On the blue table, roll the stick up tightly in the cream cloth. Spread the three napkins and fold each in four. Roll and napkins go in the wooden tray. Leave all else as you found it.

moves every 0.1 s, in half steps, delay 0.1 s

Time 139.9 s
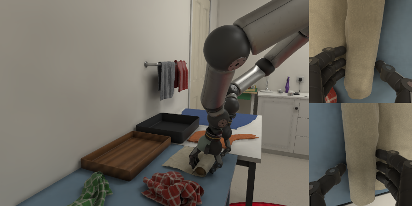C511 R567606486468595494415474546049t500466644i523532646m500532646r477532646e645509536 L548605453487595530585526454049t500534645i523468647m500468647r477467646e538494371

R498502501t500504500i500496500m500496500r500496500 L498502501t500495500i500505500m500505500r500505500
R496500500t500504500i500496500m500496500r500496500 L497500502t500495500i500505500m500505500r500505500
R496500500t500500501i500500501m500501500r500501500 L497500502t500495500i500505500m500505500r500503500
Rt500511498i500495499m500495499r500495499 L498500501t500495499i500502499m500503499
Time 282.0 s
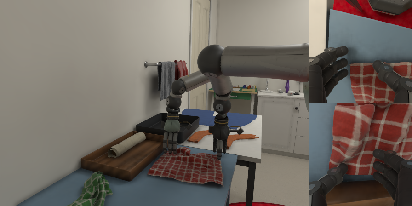C511 R518606499494597478476477405044t500468644i523530647m500530647r477530647e592505517 L575605485504599510469511406043t500531645i523470646m500470646r477471646e544500418

L507502492
L505502495
Rt500497501
hold
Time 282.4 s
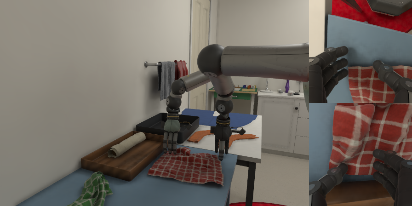C511 R518606499494597478477477405044t500468644i523530647m500530647r477530647e592505517 L576606484503599510469511406043t500531645i523470646m500470646r477471646e544500418

hold
L500492502
L499482506
L495480517
L490484529
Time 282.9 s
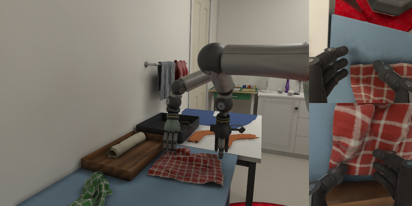C511 R518606499494597478476477405044t500468645i523530647m500530647r477530647e592505517 L575602486503599510469511406043t500531645i523470646m500470646r477471646e545499418

Rt500497501 L485494536
L483502534
L487510523
L493516514
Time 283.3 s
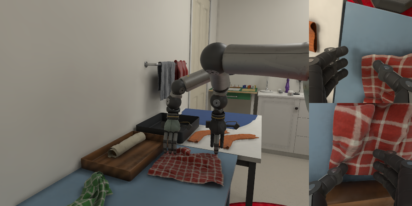C511 R518606499494597478477477405043t500469645i523530647m500530647r477530647e592505517 L572602493504599510469510406043t500531645i523470646m500470646r477471646e548499422

L497514505
L500510500
L500508498
L502506498
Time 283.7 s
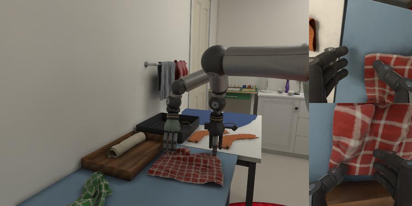C511 R518606499494597478477477405044t500468645i523530647m500530647r477530647e592505517 L571604494504599510469511406043t500531645i523470646m500470646r477471646e548501423

L502504498
hold
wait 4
L499500496
hold
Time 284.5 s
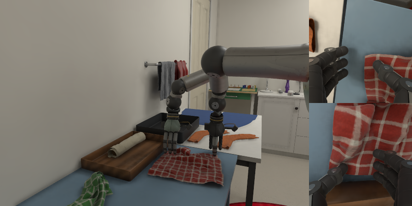C511 R518606499494597478477477405044t500469645i523530647m500530647r477530647e592505517 L571605494504599510469511406043t500531645i523470646m500470646r477471646e548501423

hold
Rt500497502
hold
L503502497
Rt500497501 L505502495
L509502492
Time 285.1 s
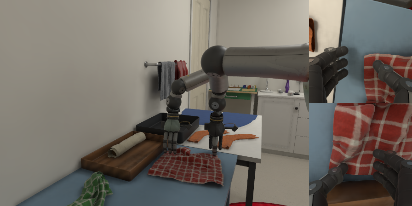C511 R518606499494597478476477405043t500469646i523530647m500530647r477530647e592505517 L571605493504599510469511406043t500531645i523470646m500470646r477471646e548501423

Rt500497500 L510502490
L510502490
L510500490
L509500492
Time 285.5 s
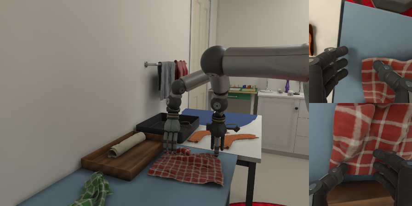C511 R518606499494597478476477405043t500469645i523530647m500530647r477530647e592505517 L573605492503599510469511406043t500531645i523470646m500470646r477471646e547501422

hold
hold
hold
L495502505
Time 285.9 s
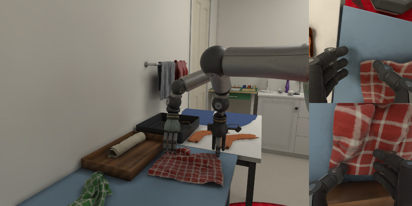C511 R518606499494597478476477405043t500469645i523530647m500530647r477530647e592505517 L574605491503599510469511406043t500531645i523470646m500470646r477471646e547501422

L490502512
L488504513
Rt500496500 L490508508
L495510503
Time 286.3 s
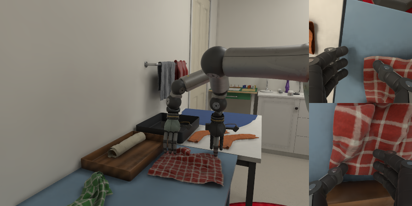C511 R518606499494597478476477405043t500469645i523530647m500530647r477530647e592505517 L571605494504599510469511406043t500531645i523470646m500470646r477471646e548502423

L500508500
L502506498500500500500
L500506498
hold
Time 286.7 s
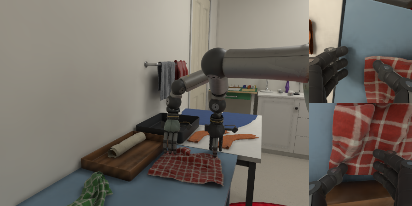C511 R518606499494597478477477405044t500468645i523530647m500530647r477530647e592505517 L571607494504599510469511406043t500531645i523470646m500470646r477471646e548503423

hold
Rt500497501 L503504495
L507502492
L512502491t500501500e498492498
Rt500497501 L516502490
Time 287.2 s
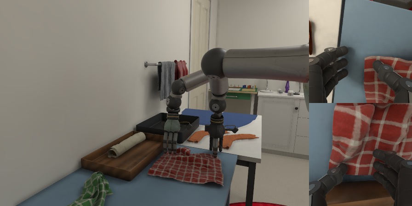C511 R518606499494597478477477405044t500468645i523530647m500530647r477530647e592505517 L572607493504599510469511406043t500531645i523470646m500470646r477471646e548502423

L518502488t500502500
L520502488
Rt500497501 L517502486
L517502486
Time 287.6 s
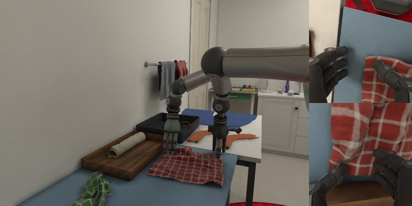C511 R518606499494597478477477405044t500468645i523530647m500530647r477530647e592505517 L576607491504599510469511406044t500532645i523470646m500470646r477471646e548502423

L516502488t500501501
L516502488
L514502491
L513504493
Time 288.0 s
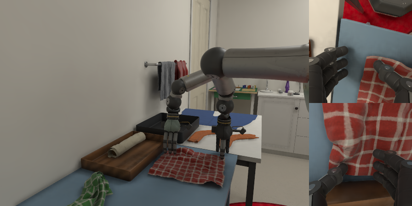C511 R518606499494597478477477405044t500469645i523530647m500530647r477530647e592505517 L579607489504599510469510406045t500532645i523470646m500470646r477471646e548502422

L507504496
hold
hold
R504488499 L500484498t500500501
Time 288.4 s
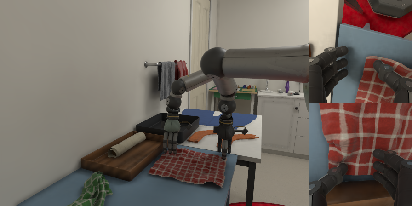C511 R518606499494597478477477405044t500469645i523530647m500530647r477530647e592505517 L580607488503599510469510406044t500532645i523470646m500470646r477471646e548502422

R504470499500502498500 L497462495500498500500t500500501
R504454499502508500500t500500501 L486446484500490500500t500499499
R507452496504514499500t500502500 L475444469498482500500t500499499e478458466
R512458499503520497500t500502499 L461452451498476500500e472464453
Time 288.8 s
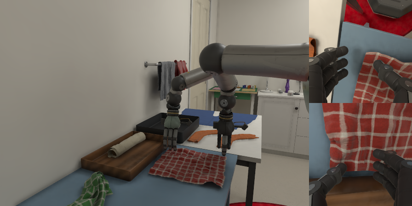C511 R518599499493598479472478406046t500466646i523530647m500530647r477530647e594500520 L578598486503599510474510404044t500532645i523470646m500470646r477471646e545496418

R515470503503524497500 L448464439498470498500e464474438
R517478505505524497500 L440474431496470499500e463480430
R520482506505524497500 L438480427496472501500e466482427
R522486506506524499500 L442486430496472501500e471486429
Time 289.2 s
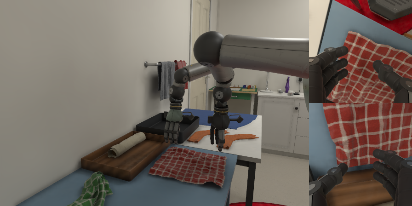C511 R521592500492598484456482412044t500468645i523530647m500530647r477530647e597496524 L566590472501600508495508400044t500531645i523470646m500470646r477471646e537491402

R523490503506524499500 L443490434496470501500e475488432
R523494501503526497500 L447496444496470499500
R522496497503530495500 L455500452496472499500
R522500497503532495500 L461502459496472499500
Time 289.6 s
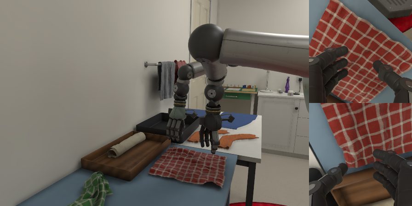C511 R526590501491599489439486422044t500468645i523530647m500530647r477530647e600496528 L554588459500600505517505402044t500531645i523470646m500470646r477471646e532490389

R523500495502532498500 L464502465498474500500
R523500495502534498500 L465502469498474500500
R525500495503534495500 L467502470498474498500
R525500493501534496500 L469502472498474498500e497494476
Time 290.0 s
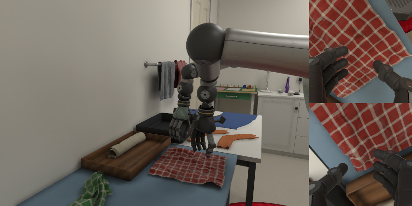C511 R531590501492599493421489440044t500468645i523530647m500530647r477530647e602497531 L545588452500600504537503407044t500531645i523470646m500470646r477471646e530491381

R525500493502532498500e505494505 L470502474498474500500e501482484
R525500493502532498500e504486501 L471500478498474500500e501480485
R525500493503534497500e502484498 L475500479498474498500e502484489
R525500491503534495500e500490498 L477502478498474498500e499496486
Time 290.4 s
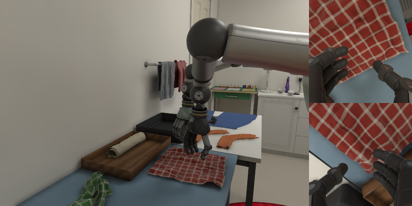C511 R536589499493600496408492462044t500468645i523530647m500530647r477530647e604495532 L539588446500600502555502416044t500531645i523470646m500470646r477471646e530488377

R523500491501532496500e500498500 L477502480498476500500
R522502489502532498500e500492498 L478502482498474500500
R522502489502534498500e499484496 L480502484498472500500
R520502490499534496500e497490495 L482504483500474500500
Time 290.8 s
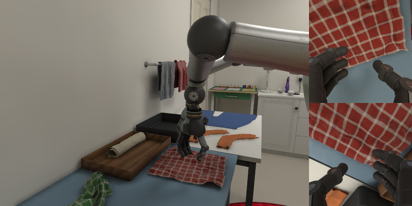C511 R540590497494600499401494487044t500468645i523530647m500530647r477530647e604493532 L533588442500600500571500429044t500531645i523470646m500470646r477471646e530489374

R521504492499534496500e497500497 L482506483500474500500
R518506490499532496500e497496497 L483508485500472500500
R518506490499532496500e497490495 L485508487500472500500
R519506492499534496500e497496497 L487510488500472500500
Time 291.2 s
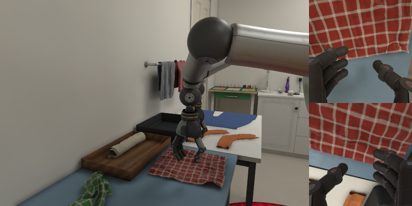C511 R545590495498600500401498512044t500468645i523530647m500530647r477530647e604492532 L529589439501600500584500446044t500531645i523470646m500470646r477471646e529490370

R519508492500532498500e498506498 L490510490500474500500
R517508492500526498500 L492508493500478500500
R513506495500518498500 L495508495500484500500
hold
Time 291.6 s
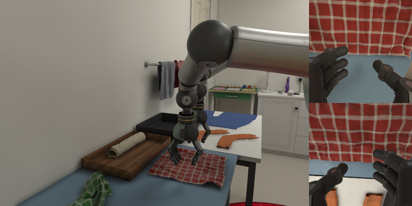C511 R548592494500600500406500534044t500468645i523530647m500530647r477530647e604493532 L526591437501600500593499462044t500531645i523470646m500470646r477471646e529492369

R504502499500502500500
hold
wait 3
R500500498
hold
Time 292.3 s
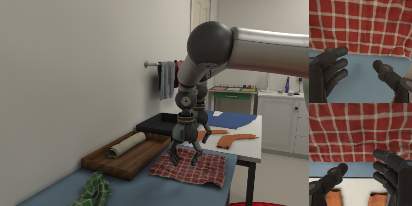C511 R548592493500600500407500536044t500468645i523530647m500530647r477530647e604493532 L526591437501600500593499463044t500531645i523470646m500470646r477471646e529492369

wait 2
Lt500503501i500496501m500498501r500496501
Lt500513504i500481503m500487504r500483502
Lt500525504i500454499m500472503r500457500
Lt500536501i500440488m500463500r500443491
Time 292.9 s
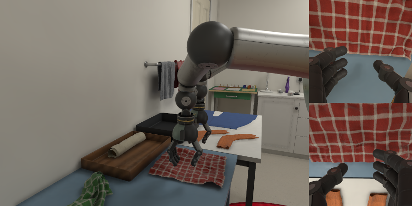C511 R548592493500600500407500536044t500468645i523530647m500530647r477530647e604493532 L526591437501600500593499463056t500537647i523460649m500463649r477462648e529492369

Lt500533498i500447481m500468497r500450485
Li500468483r500465482
Lt500514497i500485489
Lt500508497i500493494r500490492
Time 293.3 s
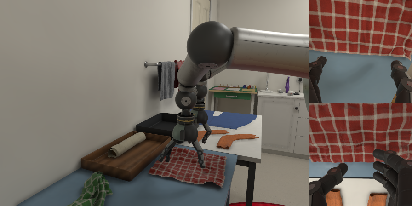C511 R548592493500600500407500536044t500468645i523530647m500530647r477530647e604493532 L526591437501600500593499463124t500570647i523402633m500428647r477404635e529492369

Lt500504498i500497497r500496496
Rt500498501i500504501m500502501r500504501
Rt500487504i500517502m500513503r500517502 Lm500499500
Rt500475504i500542500m500528503r500542500 Lr500498498
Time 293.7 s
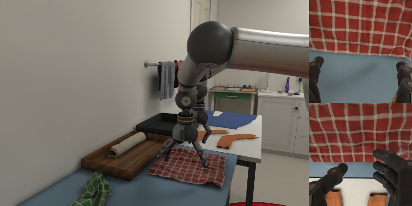C511 R548592493500600500407500536046t500467645i523532647m500531647r477531647e604493532 L526591437501600500593499463126t500575645i523398629m500427647r477401633e529492369

Rt500465501i500556490m500538500r500557490
Rt500468498i500549485m500533497r500550485 Lr500498498
Rt500477497i500530486m500520496r500531486 Lr500495496
Rt500487497i500515491r500516490
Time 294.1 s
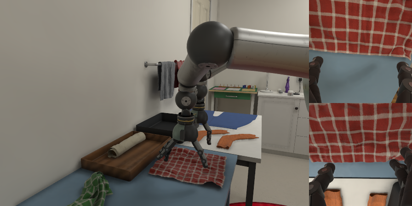C511 R548592493500600500407500536117t500435648i523587640m500569648r477588640e604493532 L526591437501600500593499463126t500576645i523398629m500426647r477403634e529492369

Rt500491497i500509493r500511492
Rt500496498i500508494
R502504500t500501499i500506495m500497500 L502502502t500496500m500504500
R500508502t500506500m500493500 L502506502t500493500m500507500
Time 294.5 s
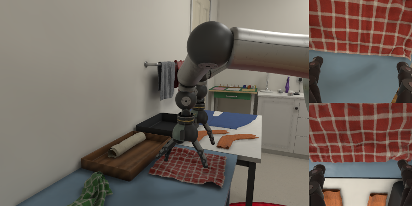C511 R548592493500600500407500536126t500425645i523601631m500574647r477601630e604494532 L526591437501600500593499463126t500575645i523398629m500426647r477399630e529492369

R501512504t500509500m500490500 L502512502t500490500m500510500
R499514504t500511500m500489500 L503516503498498502500t500489500m500510500
R499518506502500500500t500510500m500489500 L501518504t500491500m500510500
R501520506t500508500m500489500 L501518504t500492499m500510499
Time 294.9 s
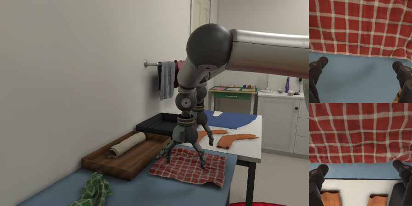C511 R548594494500600500407500536109t500435646i523599632m500562647r477602629e604495532 L526594438500600500593500464109t500564645i523398629m500438647r477398630e529494370

R501518504t500506499m500489499 L502518502t500494499m500510499
R500518502t500505499m500489500 L502518502t500494500m500510500
R500520502t500506499m500489500 L502520502t500494500m500510500
R500520502t500507499m500489500 L502520500500498500500t500493500m500511500
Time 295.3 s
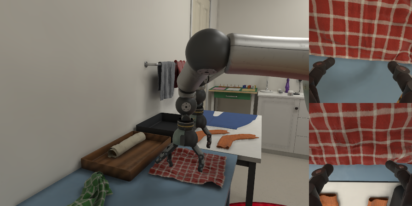C511 R547598495500600500407500536089t500443645i523599632m500549646r477603629e603498531 L526597438500600500593500464090t500557645i523398629m500449647r477398630e528497372

R502520500500498500500t500509500m500488500 L502520500t500492500m500512500
R502520500t500509500m500490500 L502520500t500491500m500512500
R502520500t500509500m500495500 L502520500t500491500m500505500
R502518500t500509500m500496500 L502518500t500491500m500505500
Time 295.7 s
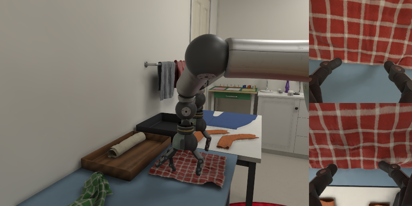C511 R547603495500600500406500535068t500451645i523599632m500537647r477603629e602500531 L526602438500600500594500465069t500549645i523398629m500463647r477398630e528499372

R502516500t500509500 L502516500t500491500
R502512500t500509500 L502512500t500491500
Rt500502500m500494499 Lt500496500
Rt500511499i500501499m500481496r500497503 Lt500496500
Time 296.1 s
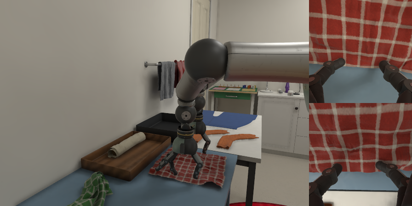C511 R547605495500600500406500535056t500460645i523599632m500534647r477603629e602502531 L526605439500600500594500465057t500540645i523398629m500465647r477398630e528501373

Rt500502500i500504497m500501500r500500499 Lm500504499
R502502500t500503500i500503498m500505501r500500499 Lt500492499i500503502m500513498r500501501
Ri500504496 Lt500497500i500499500m500499500r500499499
Rr500502499 Lm500497501
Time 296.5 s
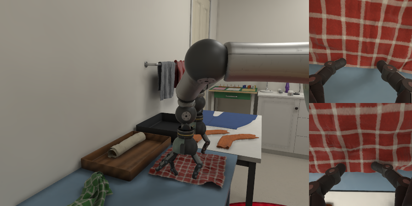C511 R547606495500600500406500535049t500464645i523601631m500531646r477601630e602502531 L526605439500600500594500465046t500536645i523399630m500472646r477399631e528501373

Ri500502498r500500501
Ri500502498r500500501 Lr500498498
Rr500499501
hold
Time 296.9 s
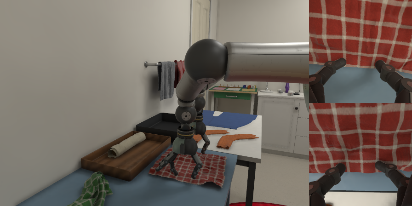C511 R547606495500600500406500535051t500464645i523599632m500534647r477602629e602502531 L526605439500600500594500465051t500536645i523397629m500467647r477399631e528501373

hold
R502504498 L500506498
R502508498i500503498 L500510498
R502510498 L502512498500502502500
R502510500i500504496 L502510500e502498508
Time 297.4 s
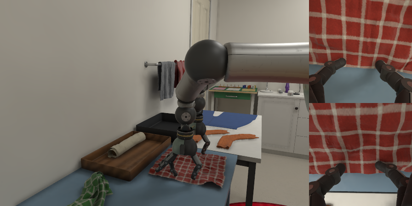C511 R547607495500600500406500535052t500464645i523599632m500534647r477602630e602503530 L526606438500600500594500465051t500536645i523397629m500467647r477399631e528502373

R502508500e498498498 L502508500500500500500e499498506
R502506500498502502500i500502498e498494498 L502506500e500498502
L502504500
R502504500500500500500
